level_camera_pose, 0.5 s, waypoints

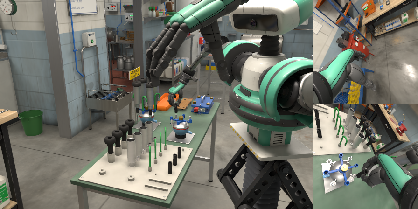R 114 590 1652, 3 100 1, -91 3 -41, 11, tips 15 34 123, 24 60 125, 6 60 124, -10 43 56, -22 42 51. L 53 111 453, 0 100 -1, 99 0 11, 96, tips 15 12 123, 21 -106 124, 4 -106 125, -13 -107 122, -28 -104 102. Base. Camera 780, 0 34 94, 100 1 0
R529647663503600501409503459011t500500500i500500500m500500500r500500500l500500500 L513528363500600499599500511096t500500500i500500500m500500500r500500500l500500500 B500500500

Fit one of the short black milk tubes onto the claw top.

R529649663499600496409498459000t501514495i499493497m500494497l501500501
